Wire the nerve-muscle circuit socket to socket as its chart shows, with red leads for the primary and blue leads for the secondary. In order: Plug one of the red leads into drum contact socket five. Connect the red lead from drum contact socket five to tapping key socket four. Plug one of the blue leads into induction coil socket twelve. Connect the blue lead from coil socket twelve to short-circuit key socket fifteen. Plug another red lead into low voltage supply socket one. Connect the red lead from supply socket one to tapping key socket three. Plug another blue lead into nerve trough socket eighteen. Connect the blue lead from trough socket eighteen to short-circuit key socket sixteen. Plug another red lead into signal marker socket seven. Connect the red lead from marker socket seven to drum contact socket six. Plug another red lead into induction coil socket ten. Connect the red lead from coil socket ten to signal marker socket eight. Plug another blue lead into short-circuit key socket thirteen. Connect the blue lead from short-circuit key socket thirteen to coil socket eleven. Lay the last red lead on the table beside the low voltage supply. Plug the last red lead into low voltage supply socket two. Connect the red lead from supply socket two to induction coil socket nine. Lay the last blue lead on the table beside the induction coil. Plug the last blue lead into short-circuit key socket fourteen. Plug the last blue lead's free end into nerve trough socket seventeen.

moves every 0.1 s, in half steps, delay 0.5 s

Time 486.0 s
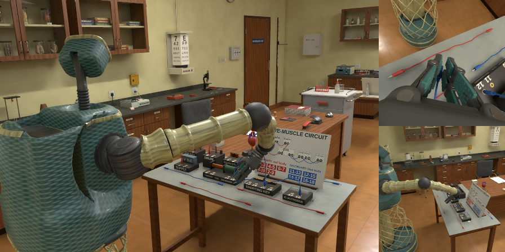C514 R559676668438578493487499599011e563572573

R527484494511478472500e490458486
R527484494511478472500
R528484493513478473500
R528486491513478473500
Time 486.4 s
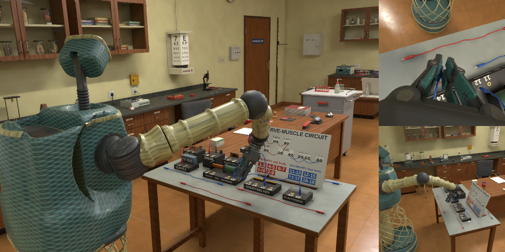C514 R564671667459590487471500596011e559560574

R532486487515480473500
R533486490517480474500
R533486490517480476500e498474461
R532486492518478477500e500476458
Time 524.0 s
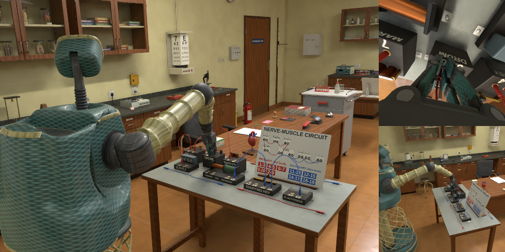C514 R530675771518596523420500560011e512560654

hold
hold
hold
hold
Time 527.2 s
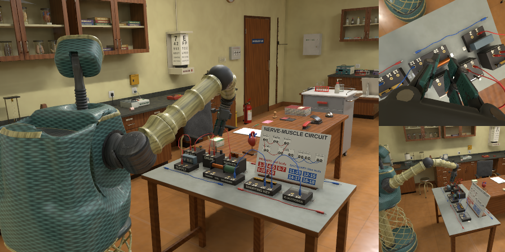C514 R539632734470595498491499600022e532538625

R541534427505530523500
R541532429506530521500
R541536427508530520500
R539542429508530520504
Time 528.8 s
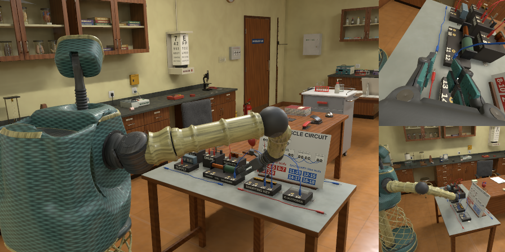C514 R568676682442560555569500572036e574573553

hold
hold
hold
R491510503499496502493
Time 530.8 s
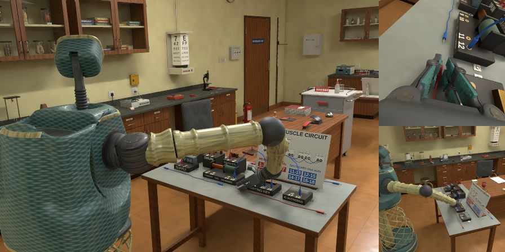C514 R565696683438559552564501577011e574585564

R494474498501496498500
R493462496499492497500e499478491
R486462491496486494500e497474495
R480468483496478492500e496468507
R475474481494470492500e493468521
R471478480493466489500e491466527
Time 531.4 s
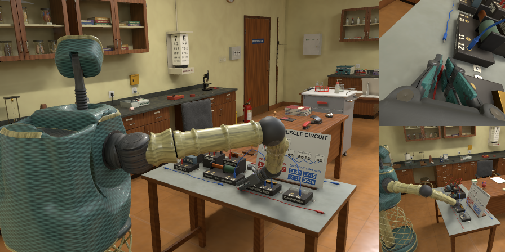C514 R564695683438559552564501577010e574585564

R467482480494464487500
R463478483494464487500
R460474487494462487500
R458472492494462485500
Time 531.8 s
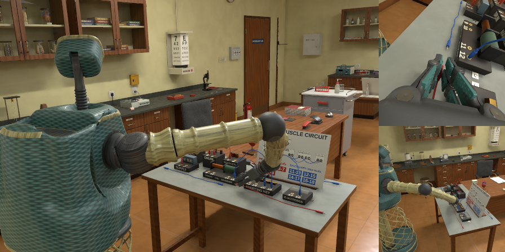C514 R562688681435562544556500583010e574579563

R457470496497464484500
R456468498497464484500
R456466498497464484500
R456466500499464485500e478458535
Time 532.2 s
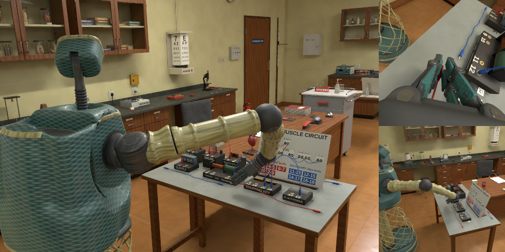C514 R555683676432569524533499594010e572571568

R456466500501464484500
R457468502501466484500
R454464504504468482500
R452464505504466482500
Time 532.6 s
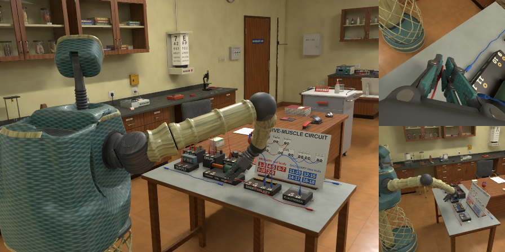C514 R547677675436577505507500600010e568561577

R450460504506466481500e469450523
R449460506508468482500
R447460507509468480500
R444458509511468480500
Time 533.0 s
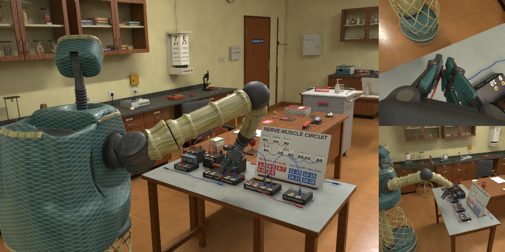C514 R537670675447584489480500598010e562551584

R441456512513470481500
R440456514513472481500e456442512
R439458517515474480500e454442512
R437462523519476481500e449442514
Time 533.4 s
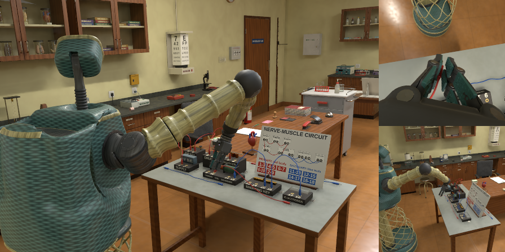C514 R527662676463591483456500590010e556539588

R439470536522478480500e443446525
R447484550522482480500
R469508561523484480500
R493530570526488479500
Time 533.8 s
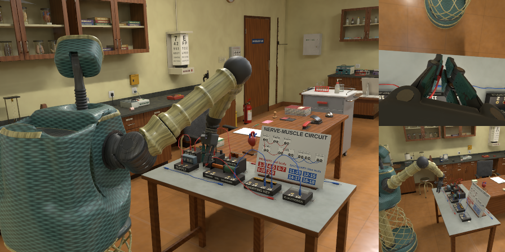C514 R515653679481597485437500577010e546526592

R520546572528496480500e438488566
R537554572529500478500e433494572
R548556571529504478500e415494583
R552556572529510478500e409502589
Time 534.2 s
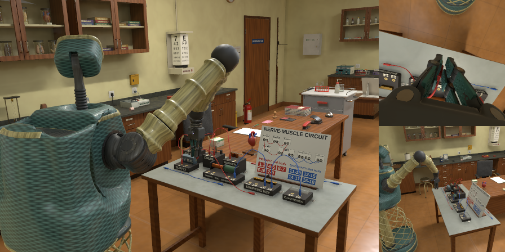C514 R502647686498600497425500566010e533514598

R552550572527516477500e400512595
R550548570524518479500e395524598
R548542565522520480500e421538585
R543538559519520481500e459550566
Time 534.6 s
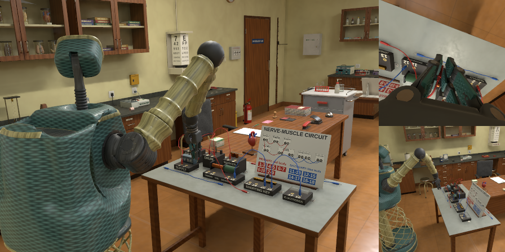C514 R505655702514598516421501562010e520511613

R538532549513516486500
R532530536510512491500
R522520522506508494500
R513514511
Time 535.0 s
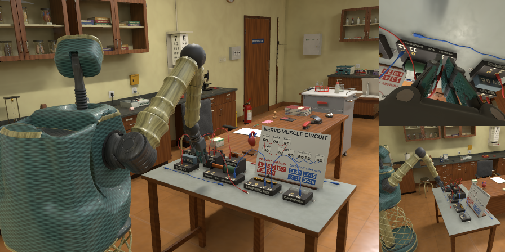C514 R516667717531590532428500569010e500514633

hold
hold
R502500501
hold
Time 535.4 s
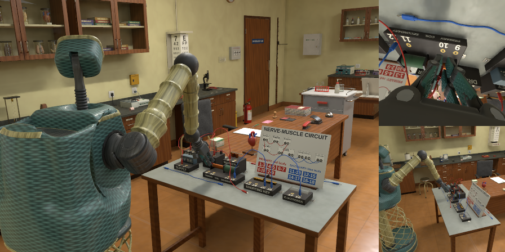C514 R524674728544583536436500577010e495524644

hold
hold
R499510497501500498500
R499520496
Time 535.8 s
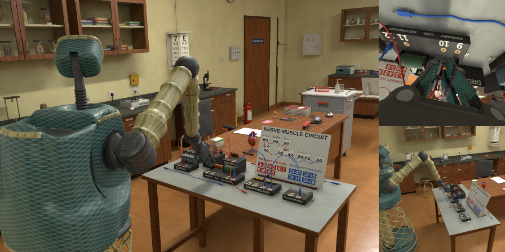C514 R526676729545581536437500578010e495527646

R499530496501500496500
R501534496
R499530497
R498520499
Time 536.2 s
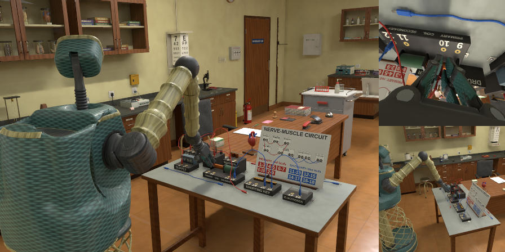C514 R526676729545581536437500578010e495527646

R500514500
R500512500
R500508500
R500506500
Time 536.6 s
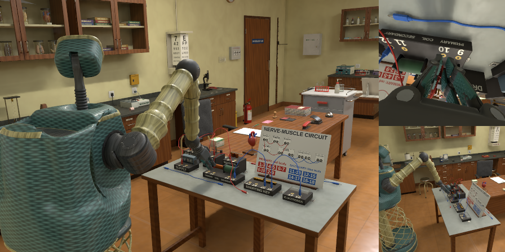C514 R526682728547580536437501578010e496531648

R500504500498500499500
hold
hold
hold
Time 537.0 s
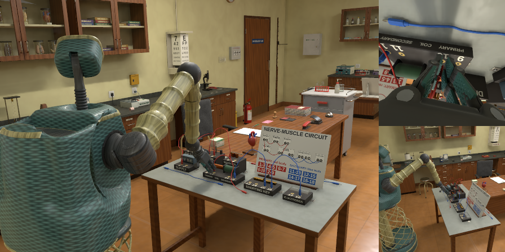C514 R526686728547580537437501578010e498534650

R501502498497500503500
R501502498494502506500
R499502497490502511500
R499502497487500514500
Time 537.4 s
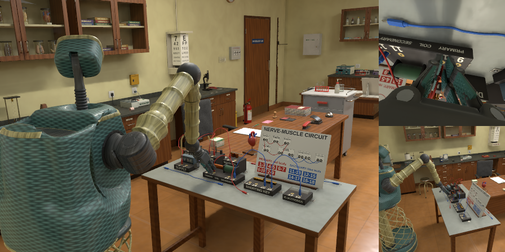C514 R526687728548580536437502578010e497535650

R499502497486500516500
R501500498488500517500
R499500497488500517500
R501500498486500516500
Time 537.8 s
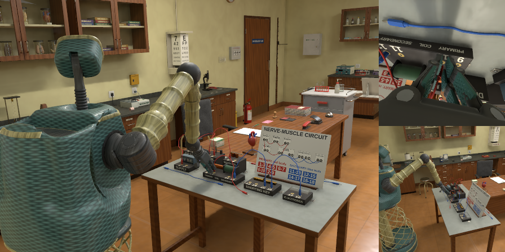C514 R526687729546582535438502578010e497534650

R501504498489500515500
R503508499492500512500
R501516498
R501522496
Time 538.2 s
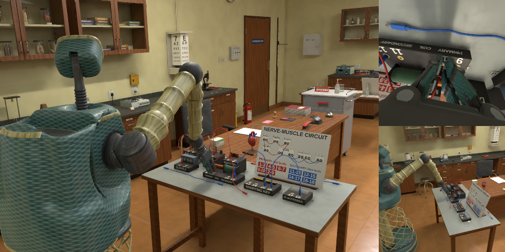C514 R526687728537589527438502578011e501534648

R501524496498502499500
R503524497
hold
hold
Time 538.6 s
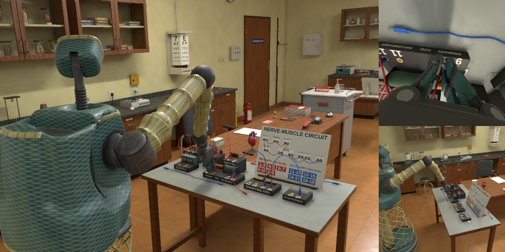C514 R526686729528594520437501578011e514538642

R503506497
R503498497
R501496498
hold
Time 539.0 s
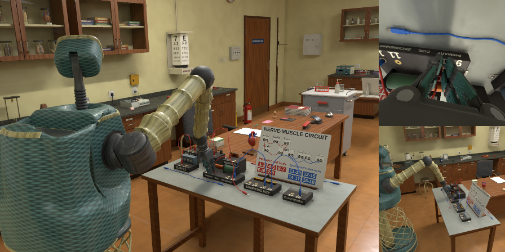C514 R526688729528594521438501578011e513539643

R501496498
hold
R501496498498500499511
hold
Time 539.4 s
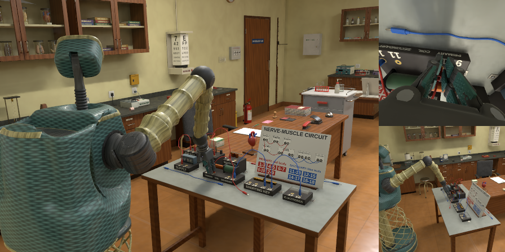C514 R526688729527594520438501578010e514539643

hold
hold
R498498499
R496492499
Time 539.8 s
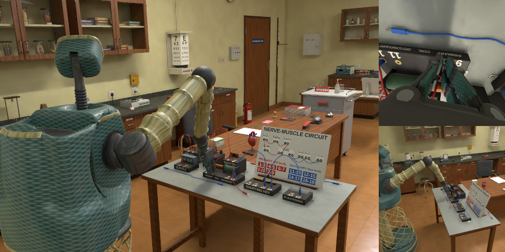C514 R526688729527594520438501578010e514539642

R493484496502500501500
R489472490502496501500e506478481
R484462484501492503500
R483448482498484506500
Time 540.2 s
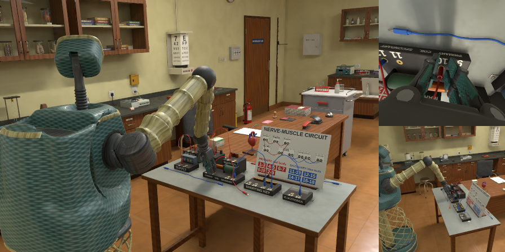C514 R526688728527594519438502578022e514539642

R484440480494476506500
R487438481491472508500e562484434
R490440480490468509500e569496433
R493438483489466509500e564502435
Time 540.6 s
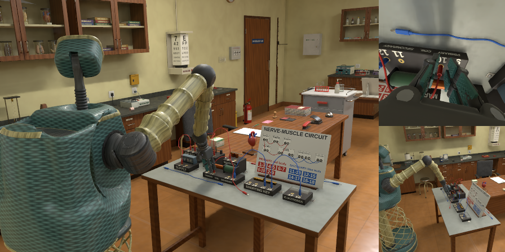C514 R525684727527594520437501577022e515536640

R494440481487466508500e558506441
R499442478485468508500e552510446
R511444474485470508500
R525452468483470507500
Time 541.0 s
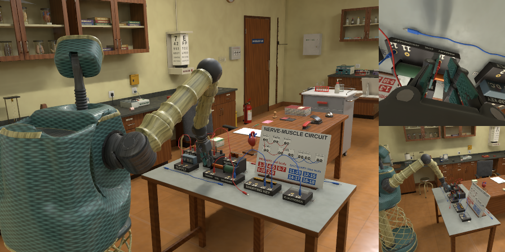C514 R521672723519596521425501566022e523530629

R535458465481468506500
R540474463481468506500
R545488460479470506500e534528474
R548504459475470504500e528532486
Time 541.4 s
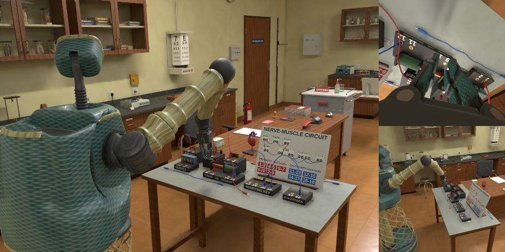C514 R519659719509598515411501545022e535530616

R548518457476472502500e520528496
R548524459477472501500e514526503
R548524457475472498500e508522509
R548524459473474497500e501520517
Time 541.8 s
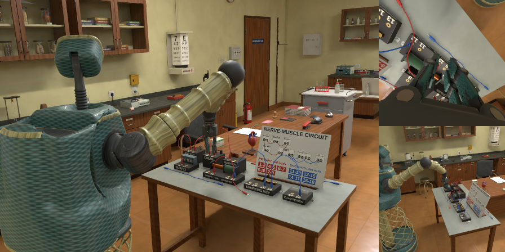C514 R526650711502600504403501523022e543533606

R546526458472476497500e497518522
R546526458470476494500e494516525
R546526458471476492500e492516529
R545526460471478492500e489516532
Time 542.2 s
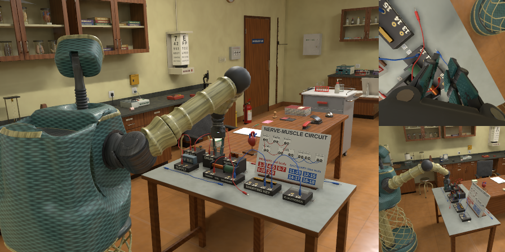C514 R537653702500599487400500501022e548539604

R543526462470478490500e486516535
R542528463470480488500
R539528465470482488505
R534532467469482485500
